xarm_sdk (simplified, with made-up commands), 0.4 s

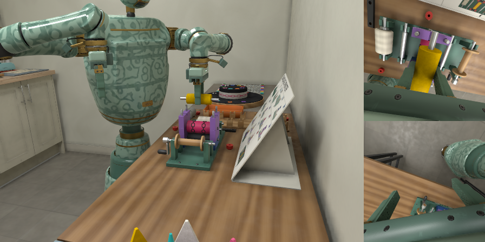R 363 -331 260, 0 0 -100, -90 43 0, 110. L 490 -14 189, 0 0 -100, 51 -86 0, 37. Base. Camera 1169 -743 424, -69 65 -30, 69 72 -3
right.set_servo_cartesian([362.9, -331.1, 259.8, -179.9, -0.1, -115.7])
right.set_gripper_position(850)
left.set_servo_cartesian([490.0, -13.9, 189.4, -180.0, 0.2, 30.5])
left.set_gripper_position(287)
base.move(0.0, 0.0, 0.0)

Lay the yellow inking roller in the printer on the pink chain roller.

right.set_servo_cartesian([362.7, -330.2, 260.2, -179.9, 0.0, -115.7])
left.set_servo_cartesian([490.1, -16.7, 174.7, -180.3, 0.1, 29.8])
left.set_gripper_position(226)
